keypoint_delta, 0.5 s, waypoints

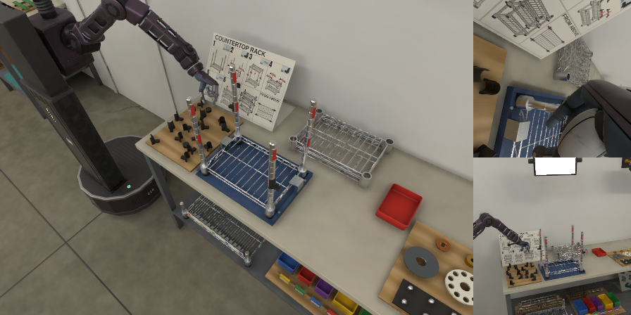R -152 759 929, -8 77 -63, 99 15 6, 13, tips 13 22 104, 13 58 105, 5 37 62, -9 34 55, -18 33 50. Base. Camera 934, -5 76 64, 100 6 0

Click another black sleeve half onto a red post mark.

R419618524435489523436479483t500499500i499499500m500500500r500500500l501500499 B500500500
